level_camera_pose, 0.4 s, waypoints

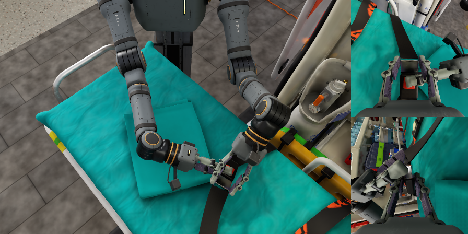R 129 749 240, 93 25 -26, -27 96 -3, 24. L 126 722 200, -47 67 -57, -86 -22 46, 48. Camera 1937, -1 87 49, 100 1 0
R532687310593525474473596497024 L531681300453567443414478546048

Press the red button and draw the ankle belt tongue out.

R533688311593526474473596497000 L530680298452567443414478546038
